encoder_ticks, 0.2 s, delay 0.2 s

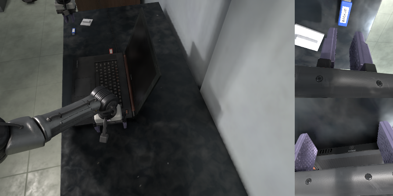R joints 71 49 -97 89 77 -68 -52, 532 -318 22, 0 0 -100, -100 -8 0, 94. L joints 55 77 -86 136 62 -75 -24, 304 329 76, 0 -1 -100, -100 -6 0, 23. Torso joints 305. Base. Camera 639 -714 755, 5 57 -82, 100 -9 0
2855,2611,939,3062,2925,1274,1458,94,2672,2924,1065,3591,2757,1199,1770,23,305,0,0,2048

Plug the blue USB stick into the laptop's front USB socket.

2854,2609,940,3064,2925,1275,1466,94,2651,2905,1053,3572,2723,1211,1775,31,305,0,0,2048
